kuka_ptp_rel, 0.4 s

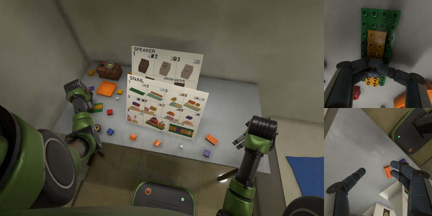R joints 10 -8 126 -18 -86 -150, 426 -310 910, -3 6 -100, -73 68 6, 56, tips 0 -37 145, 12 36 147, -12 36 147. L joints 38 24 61 9 -57 161, 522 560 768, -16 -6 -99, 91 38 -17, 0, tips 0 6 124, 12 0 123, -12 0 122. Torso joints 645. Base. Head 12 59. Camera 95 11 1635, 50 11 -86, 21 -98 0

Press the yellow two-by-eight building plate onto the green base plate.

R: PTP_REL {A1 -0.06, A2 0.04, A3 -0.04, A4 -0.05, A5 -0.03, A6 0.04}
R: GRIP(55.7)
L: PTP_REL {A1 1.46, A2 -7.26, A3 8.50, A4 6.19, A5 8.81, A6 -4.90}
